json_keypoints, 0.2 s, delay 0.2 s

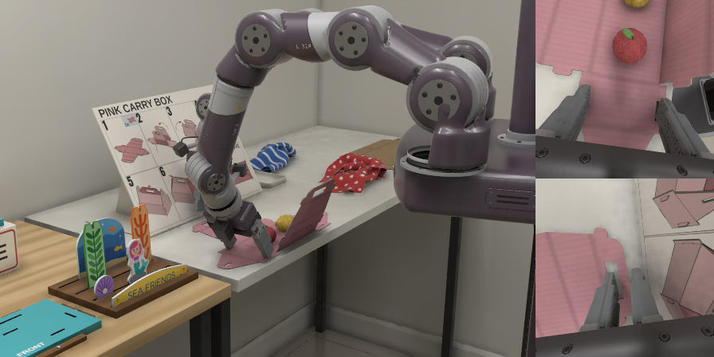R 600 -159 36, 5 16 -99, 97 -26 1, 19. L 443 -2 19, -16 -56 -81, -96 27 0, 80. Base. Camera -20 1342 561, 29 -92 -27, -95 -30 0
{"right": {"points": [593.9, -178.6, 154.5, 581.7, -154.2, 36.0, 619.0, -164.2, 36.4]}, "left": {"points": [461.2, 65.7, 116.8, 394.4, 11.5, 19.4, 490.7, -15.2, 19.4]}, "base": [0.0, 0.0, 0.000]}

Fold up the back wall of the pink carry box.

{"right": {"points": [591.5, -180.3, 129.0, 579.2, -155.7, 10.6, 616.5, -165.7, 11.0]}, "left": {"points": [460.3, 63.9, 109.7, 392.7, 11.3, 12.0, 488.8, -16.6, 11.7]}, "base": [0.0, -0.1, 0.000]}
